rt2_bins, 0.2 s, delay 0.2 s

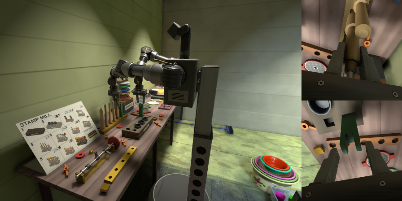R 422 -124 204, 0 -21 -98, 100 2 0, 46. L 634 -61 191, 0 -21 -98, 100 2 0, 24. Base. Camera -98 996 591, 34 -89 -29, -93 -36 1

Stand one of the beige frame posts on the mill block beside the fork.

0 128 128 128 128 128 128 148 128 128 128 128 128 128 255 128 128 128
